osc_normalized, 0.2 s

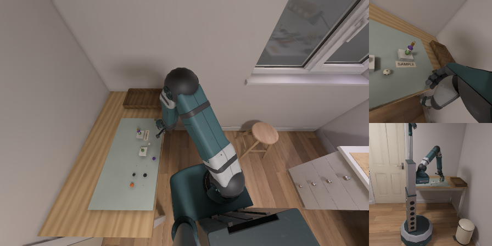R 495 226 120, 0 0 -100, 90 44 0, 32, tips 15 24 125, 24 70 126, 6 70 125. Base. Camera 10 159 892, 55 -11 -83, -20 -98 0

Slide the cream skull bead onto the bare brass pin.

[-0.099, 0.263, -0.095, 0.001, -0.002, 0.146, 0.34, 0.000, 0.000, 0.000, 0.000, 0.000, 0.000, 0.000, 0.000, 0.000, 0.000, 0.000, 0.000]
